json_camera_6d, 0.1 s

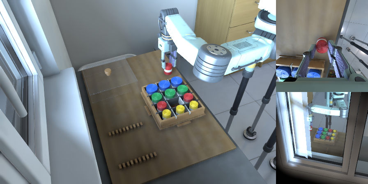R 149 -141 1136, 7 71 70, 89 -37 27, 36. Base. Camera 781, -7 -71 -70
{"arm": {"position": [0.149, -0.141, 1.136], "rotation": [-0.450, -0.606, 0.656, 0.890, -0.366, 0.273], "gripper": 0.036}, "base": [0.000, 0.000, 0.000]}

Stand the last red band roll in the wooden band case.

{"arm": {"position": [0.148, -0.150, 1.127], "rotation": [-0.451, -0.607, 0.654, 0.890, -0.366, 0.273], "gripper": 0.028}, "base": [0.000, 0.000, 0.000]}
